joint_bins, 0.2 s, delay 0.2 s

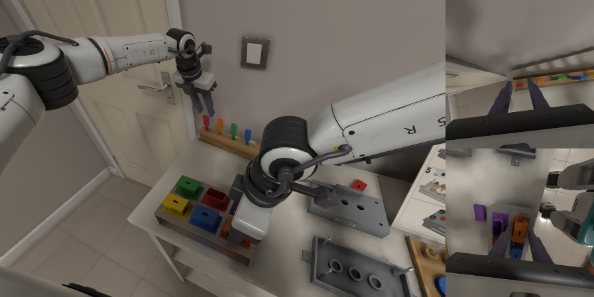R joints 129 3 -124 116 -61 40 7, 324 39 102, 2 17 -99, -99 11 0, 46. L joints 100 28 -107 52 -78 66 -170, 701 254 138, 33 -8 -94, -22 -98 0, 41. Torso joints 389. Base. Camera 149 23 502, 70 21 -69, 28 -96 0

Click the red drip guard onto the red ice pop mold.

133 134 135 128 135 137 124 92 128 128 128 129 128 128 128 82 128 128 128 128
